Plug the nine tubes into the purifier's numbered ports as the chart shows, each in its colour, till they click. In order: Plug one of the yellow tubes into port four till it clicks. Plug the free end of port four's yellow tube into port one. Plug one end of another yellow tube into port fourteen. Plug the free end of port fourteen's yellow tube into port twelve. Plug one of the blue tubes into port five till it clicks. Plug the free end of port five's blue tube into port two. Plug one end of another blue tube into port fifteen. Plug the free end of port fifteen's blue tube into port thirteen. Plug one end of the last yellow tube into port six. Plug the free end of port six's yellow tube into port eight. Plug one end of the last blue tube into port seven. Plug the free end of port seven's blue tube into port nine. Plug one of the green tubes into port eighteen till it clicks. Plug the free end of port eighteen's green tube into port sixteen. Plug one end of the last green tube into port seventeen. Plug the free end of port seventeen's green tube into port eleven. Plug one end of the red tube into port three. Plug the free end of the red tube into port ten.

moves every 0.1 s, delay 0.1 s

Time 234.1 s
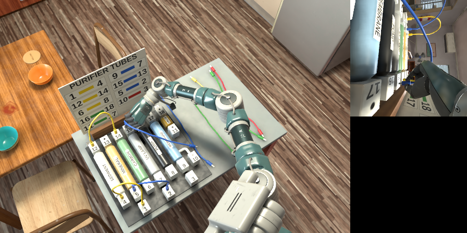C560 R448802417424565496486479403000t512539622i516560626m506545563r490543556l478542551e548746402

R501505504490500501500
R501508502
R501511501
R501511501
R501513502
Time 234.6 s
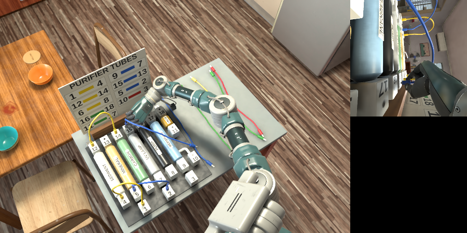C560 R448805418423564490487469406000t511542621i516562626m506545563r490543556l478542551e543750399

R501514502
Rt511532481i510452471
hold
hold
hold
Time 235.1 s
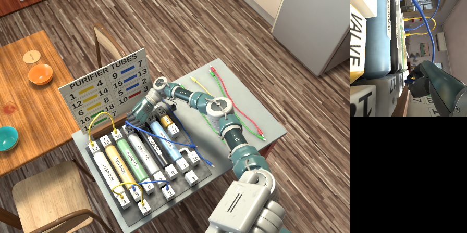C560 R448807419423563490487469406000t508548619i515566627m506545563r490543556l478542551e541752399

hold
hold
hold
R500501499
R501497499
R501497499
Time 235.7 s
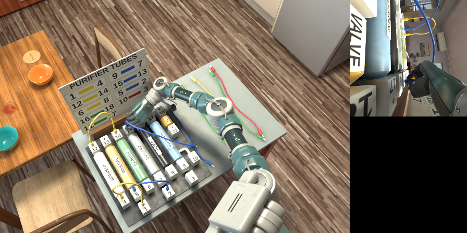C560 R448807419424564490487469406000t509548619i515566627m506545562r490543556l478542551e542751399

R501497499
hold
hold
hold
R499500495t505516492i504471490
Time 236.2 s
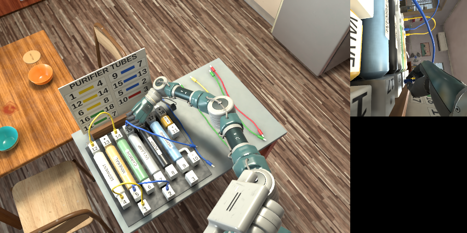C560 R448806419424564490487470406000t510547620i516566627m506545562r490543556l478542551e543751399

R498502492t499500500i500499500
R498502492t500499500i500502500
Ri499503500
R498500495t502500499i499503499
R498499495t502500500i500503500
